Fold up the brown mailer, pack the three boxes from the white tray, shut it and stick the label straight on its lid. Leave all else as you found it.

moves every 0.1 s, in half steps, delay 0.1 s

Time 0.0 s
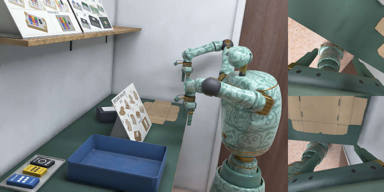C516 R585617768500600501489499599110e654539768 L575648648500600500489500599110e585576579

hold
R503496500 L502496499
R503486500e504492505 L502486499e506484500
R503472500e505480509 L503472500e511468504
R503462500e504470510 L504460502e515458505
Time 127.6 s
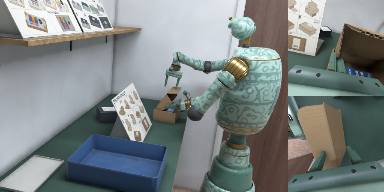C516 R555619726488599503404488524066e622581760 L545641694406526522522497598003e578622613

R497542499496502491500
R491536501498502494492
R491528504
R491522504498502501491
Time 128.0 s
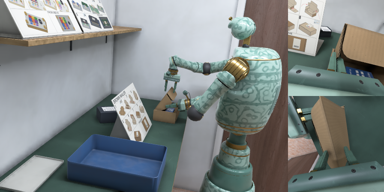C516 R554627726496600501403496524050e620583757 L545641694406526521522498598003e579622613

R493516505
R498516501 L503498501503502501516
hold
R501508502501500502500
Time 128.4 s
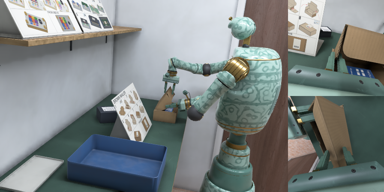C516 R553629727495600500403495525043e620585755 L545640695406526521522498598019e579622613

hold
L502500499500500500504
L533490492
R501504502 L569480480
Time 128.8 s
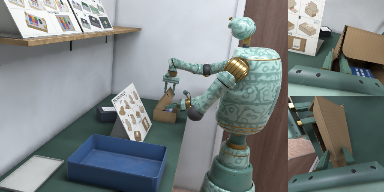C516 R553630727495600501403495525042e621586755 L546640694406526522522498598023e579622613

R508510502502502511500 L549482447e519520458
R516518499505502521500 L503490413e486504420
R522528497508502533500e561556519 L479476405e474492409
R527538496511502544500 L477452417e477486421
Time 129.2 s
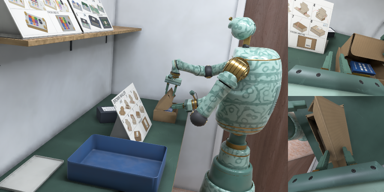C516 R555632726484599504404483524043e624589758 L553637681406527522523498597023e582625603

R531546496511502548500 L484458448
R528548498511502551500 L494482480
R521548498511500551500
R516546499513500547500
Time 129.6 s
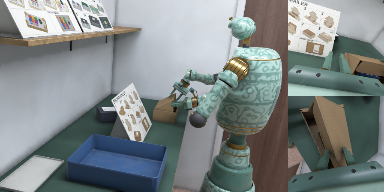C516 R561641725449585512417448522043e643603760 L551630671406526522523498597023e578623592

R512530499507500532500
R507514500503500515500
hold
hold
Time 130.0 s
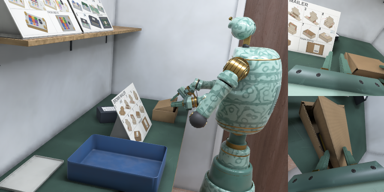C516 R563647724433573516429432518043e656609760 L551630671406526522522498597023e579623592

hold
R504504502493500468509
R509508499486498437517
R513512494484498434500 L497500499
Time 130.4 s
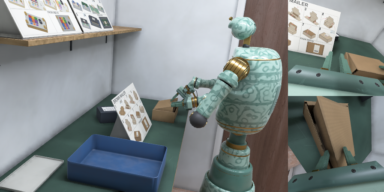C516 R563647724446583513420444520057e653609760 L551630671406526522522498598023e579623592

R515520494485498442500
R514520495488500455500
R508516497493500468500
R503516498496500483500
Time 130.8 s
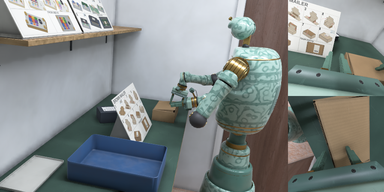C516 R566651724481598504405481524060e639603758 L551630671406526522522498598023e579623592

R502516499
hold
R500496500
R502460499
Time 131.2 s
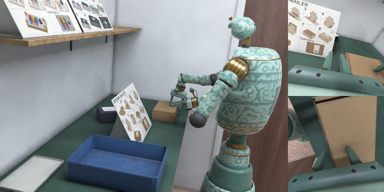C516 R566653723486599503404486524060e637603757 L551630671406526522522498598023e579623592

R502428499
R500444500
R500476500
R500492500
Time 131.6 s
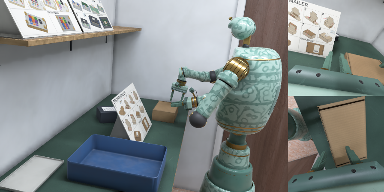C516 R566642723486599503404485524060e635598759 L551630671406526522522498598023e579623592

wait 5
R500500500
hold
hold
R475494520500492522495 L498498494491506484500
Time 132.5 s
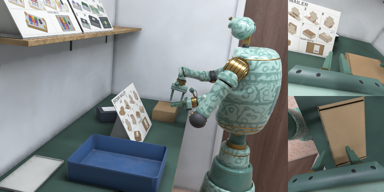C516 R566642723486599503404486524060e635598759 L551630671406526522522498598023e579623592

R449490539503486544490 L497498488482512466500
R442488550505486553500 L498498487478516461500e486490483
R442484550503484554496 L500498486478516461500e488492489
R442482550503484554500 L500496486477516460500e497496495
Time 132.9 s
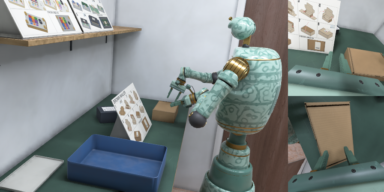C516 R557641730462592502409462516050e642602761 L550630669415546525530503595023e577622589

R443480548504484555495 L500496486477516460497e502502503
R443480548504484555500 L501496484478514461500e509508516
R445480547504484555495 L501496484478514461500e516514528
R450480544505484553500 L501496484478514461500e523518537
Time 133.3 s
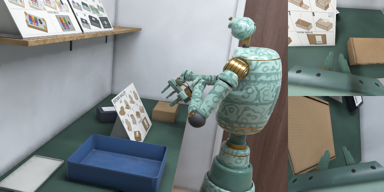C516 R545637741429570497430429504041e652605763 L550629666436573524543508590020e577622589

R456480542504486548500 L504496485481512465500e510510539
R470486530502492535500 L503496491486508476500
R487492513501496516500
L500500500499500498500
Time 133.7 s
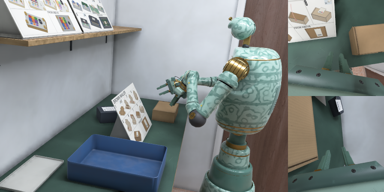C516 R535634749411544490456410497036e656605764 L551628663458589518554508584020e578624596

L502500499
hold
hold
B502501504
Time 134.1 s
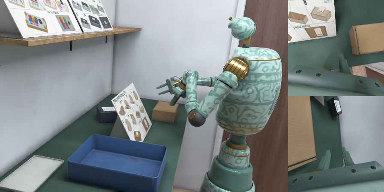C516 R535634749410543489458409496036e656605764 L551628663459589518554508584020e578623596

B507504514
B512507527
B517509538
B521512545
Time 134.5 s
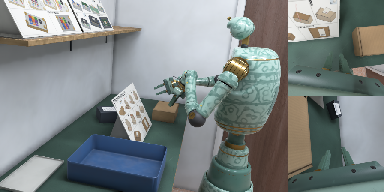C516 R527633744411542485458409494036e647605764 L547628658458589516550508586020e577623593

B524513550
B524513552
B523513550
B521512545
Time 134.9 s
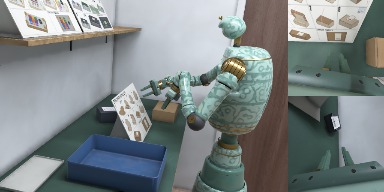C516 R502634723414543472459410488036e618605760 L534628641456590510537508593020e574623581

B517510536
R503498501 B512507525
B506503513
hold
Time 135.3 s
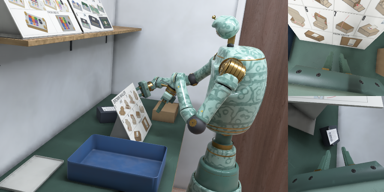C516 R486634704418543463461410483036e597605755 L527628627456590505526508596020e574623571

hold
hold
hold
R491510492500494500500
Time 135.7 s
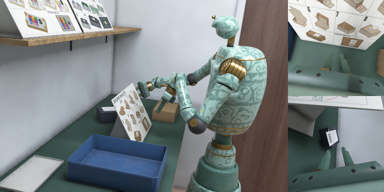C516 R486634703418542462461409483036e596605755 L527628626456589504525508596020e574623571

R486520487500488500500
R482522489500486500500
R483522484500486500500
R482522489502486499500
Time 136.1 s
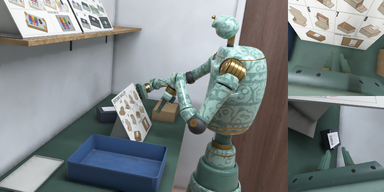C516 R483637701421542456462409480036e591601755 L527628626456589504525508596020e574623571

R483522492502488499500e464472490
R472526490502488501500e472512462
R451542469501484502500e464552415
R442550459501486502500
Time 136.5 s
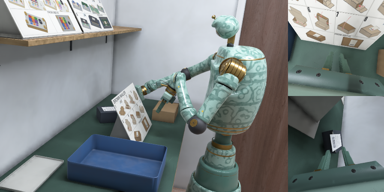C516 R478643699425543449465410476036e583597751 L527628626456589504525508596020e574623571

R458540463500492500500
R474520476
R486508488
R492506494500502500464
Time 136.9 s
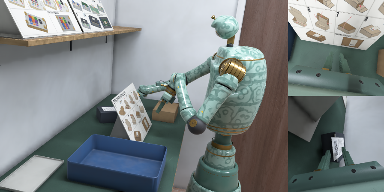C516 R468651692429542443467409474036e575604732 L527628626456590504525508596020e574624571

hold
R499500498
hold
R501498498
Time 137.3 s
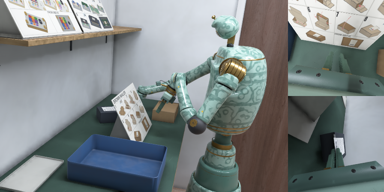C516 R467651691428542444467409475003e574604730 L527628626456589504526508596020e574624571

R497482497
R494464495
R485446490
R476444488
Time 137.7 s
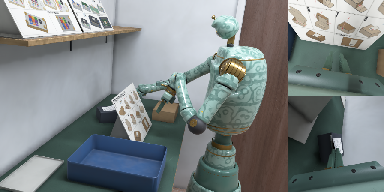C516 R466647690428542444466409475000e573602732 L527628626456590504526508596020e574624571

R469442488
R474434491e475456505
R494414495502498499500e487444541
R511414501e500448556
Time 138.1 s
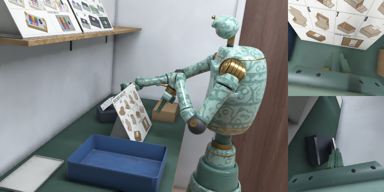C516 R460634688429542444467409474000e568594733 L527628626456589504525508596020e574624571

R513450502e504470534
R506482500e503490512
R502496499e501498502
hold
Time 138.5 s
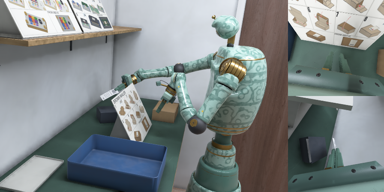C516 R461622688429543444466410473000e568586741 L527628626455589504526508596020e574623571

hold
R500498500498500501500
hold
R502500499
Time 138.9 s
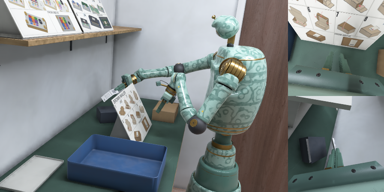C516 R461622688429542444467409474000e568587740 L527628626456589504525508596020e574623571

B500500498
B500500490
B499500477
B498499464
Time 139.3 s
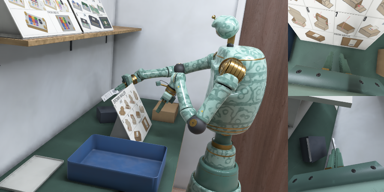C516 R462622691428542445466409474000e570587741 L527628627456589505527508596020e573623572

B498499452
B498499443
B498499435
B497499429
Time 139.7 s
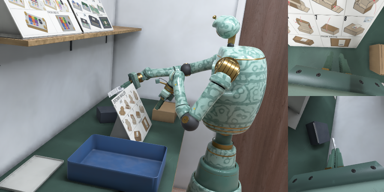C516 R471622715421542456463409479000e585587750 L527628643457589511540508591020e565623581

B497499426
B497499427
B497499431
B497499437
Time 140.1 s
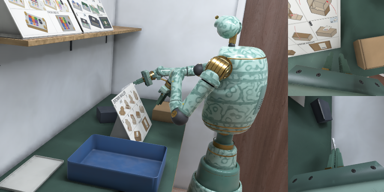C516 R493622749413542474459409488000e611587758 L531628667460590520559508580020e554623598

B498499445
B498499455
B499499466
B499500480
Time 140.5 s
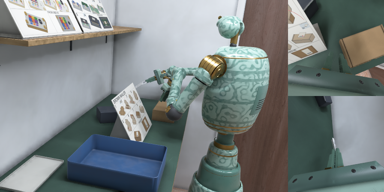C516 R514622771410542489458409495000e633587760 L538628684464590527572508569020e549623612

hold
hold
hold
hold
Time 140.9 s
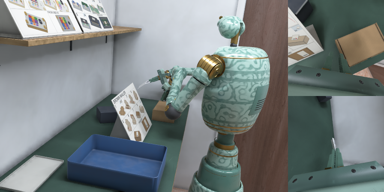C516 R519622775410542492458409497000e637587760 L539628687465589528574508566020e548623615

hold
hold
R527508468500500506500 L500502518494504492497e469478518
R556516437499500510500 L498506537486508486500e445458537
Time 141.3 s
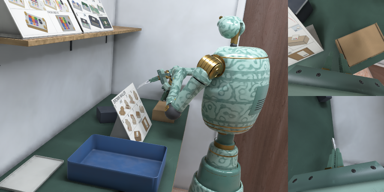C516 R519622775410542492458409497000e637587760 L539628687465589528574508566020e548623615

R564520431498500512500e574504523 L498506540484508484496e450456541
R556518430498498512500e567538501 L497504534486506486500e463464537
R555516426498498512500 L496502533487506484497e471466538
R560516425498500512500 L498502537486508483500e475464542
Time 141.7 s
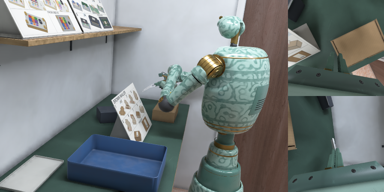C516 R530626762407535492465406497000e652591763 L539630695476595519578507562013e538615624

R565516426498500514500 L498504540486508483500e480460546
R567518426498500514500 L496504541486508483500e484460547
R567520426498502514500 L496504541483508483491e490460549
R566520425498502514500 L496504541484508481500e495460553
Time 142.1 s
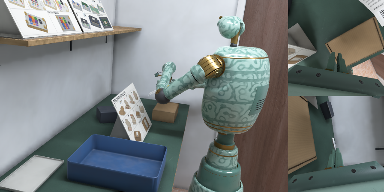C516 R544630745404526492474404498000e669609752 L538631704490599509582503557009e533606634

R566518425500500513500 L499502533489506485500e498470540
R563518425500500513500 L500500516495504493500e499486520
R550516440500500513500
R528508466
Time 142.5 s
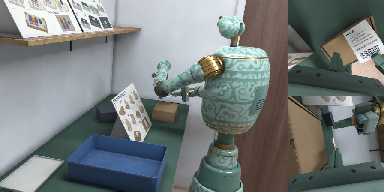C516 R558634728402517492483402499000e684621736 L537632711500600499585500552000e532600642

hold
R501500498
hold
R501500498
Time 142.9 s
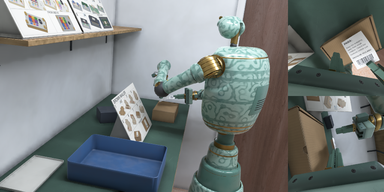C516 R562635724401514492486401499000e688622732 L537632711500600500585500552000e532600642

hold
hold
R503526503500504500500 L511518543e522492536
R506550505500508500500 L520538585e552492572
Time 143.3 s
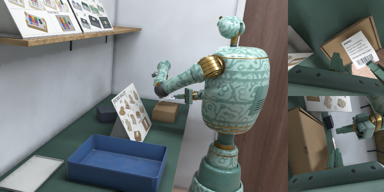C516 R562635724401514492486401499000e688622732 L537632711500600500585500552000e532600642

R506550505500506497500 L523548587
R503540503501502493500 L520550566
R500526497 L510532535
R498514496 L502512510
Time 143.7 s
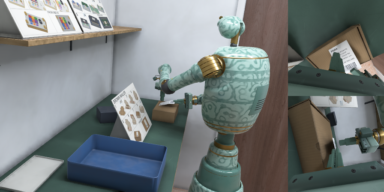C516 R563645725401517495484401499000e688624728 L541641728501600499585500553000e544598657

L500516500
R500500500 L501528498
L503532500
L502530501
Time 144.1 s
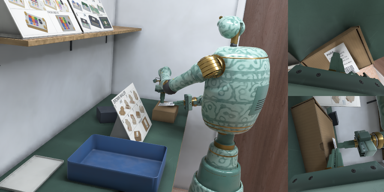C516 R563647724402517496483401499000e688624728 L541646729500600500585500553000e546599657

L500518500
R501498498500500500513
hold
R501498498500498500500
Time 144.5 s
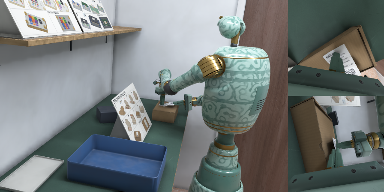C516 R563647724402517496483401499005e687625727 L542649729500600500585500552000e547600657

R500500500
hold
hold
hold
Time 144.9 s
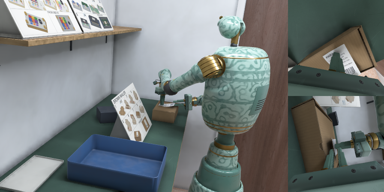C516 R563647724402517495483401499014e688624728 L542649729500600501585500552000e546600657

R513500497
R526500493
R532500493
R533498499500500497506 L501508498
